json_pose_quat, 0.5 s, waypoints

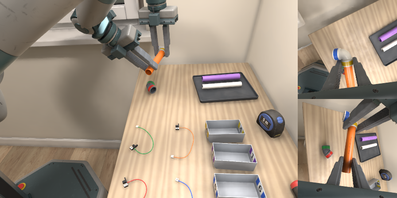R 573 -232 138, 59 -21 -78, 39 -77 51, 24. L 672 -181 138, 4 -3 -100, 47 -88 5, 32. Camera 215 -707 488, 44 63 -64, 77 -63 -9
{"right": {"position": [0.573, -0.232, 0.138], "rotation": [0.201, 0.901, 0.275, 0.268], "gripper": 0.024}, "left": {"position": [0.672, -0.181, 0.138], "rotation": [0.021, 0.970, 0.243, 0.015], "gripper": 0.032}}

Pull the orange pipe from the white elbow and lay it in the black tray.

{"right": {"position": [0.560, -0.240, 0.136], "rotation": [0.081, 0.932, 0.261, 0.237], "gripper": 0.000}, "left": {"position": [0.677, -0.178, 0.139], "rotation": [0.016, 0.969, 0.246, 0.021], "gripper": 0.022}}
